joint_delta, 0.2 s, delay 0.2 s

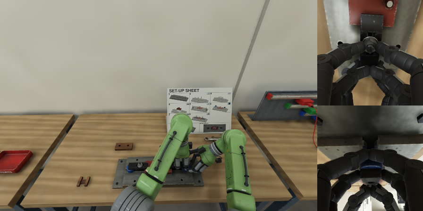R joints 16 -6 68 41 97 -142 -128, 519 -159 53, 0 65 -76, -100 0 0, 0, tips 18 -7 142, 18 5 141, -18 21 146, -18 -19 146. L joints -34 24 41 52 66 -151 -80, 519 -115 85, 1 -7 -100, 100 4 0, 11, tips 19 13 146, 18 -14 146, -18 -5 142, -18 5 142. Torso joints 721. Base. Camera 123 -4 705, 81 -2 -58, -2 -100 0

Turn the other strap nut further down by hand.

R500514445549512488516501t500502499i500498499m500482493r500518494 L501481540458518491151489t500480490i500529484m500519489r500480489 T508 B500500500
